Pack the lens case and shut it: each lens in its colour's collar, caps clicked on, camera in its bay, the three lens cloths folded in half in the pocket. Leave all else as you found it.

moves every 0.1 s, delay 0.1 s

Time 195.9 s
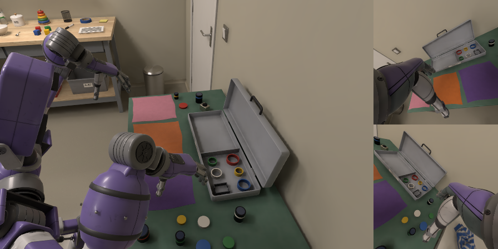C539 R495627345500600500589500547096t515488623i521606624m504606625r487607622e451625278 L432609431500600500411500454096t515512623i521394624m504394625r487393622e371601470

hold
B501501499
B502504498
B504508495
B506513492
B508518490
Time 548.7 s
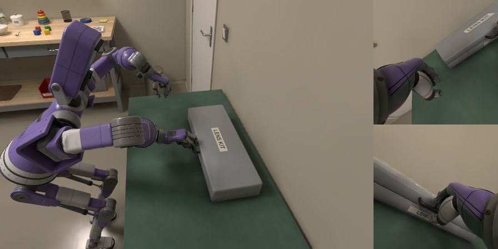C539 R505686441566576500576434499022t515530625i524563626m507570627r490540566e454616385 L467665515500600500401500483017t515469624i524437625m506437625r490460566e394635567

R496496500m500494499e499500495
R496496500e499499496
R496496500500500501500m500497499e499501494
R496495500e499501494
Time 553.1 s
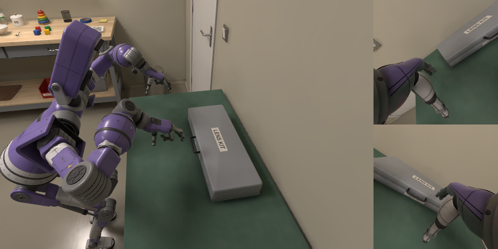C539 R481661422521598502597479508096t515488623i523606624m507606625r490540566e434626344 L462661517500600500401500483096t515512623i524394624m506394625r490460566e390634569

hold
hold
hold
hold
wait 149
done
